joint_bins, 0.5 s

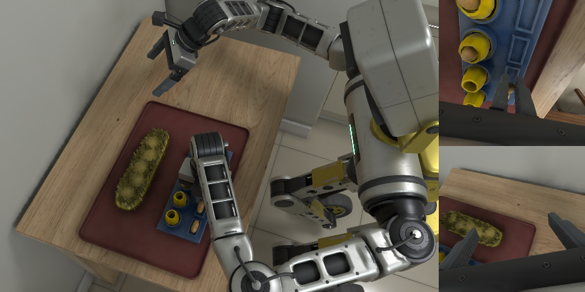R joints 76 42 -48 103 -120 90 34, 564 -193 961, 65 16 -74, 23 -97 -1, 110. L joints 92 22 -88 98 -94 101 -32, 435 77 813, 5 16 -99, -96 29 0, 11. Torso joints 245. Base. Camera 398 430 1725, 0 -48 -88, -100 -3 2

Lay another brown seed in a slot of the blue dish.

128 128 128 128 128 128 128 255 122 127 124 128 122 123 129 19 128 128 128 128
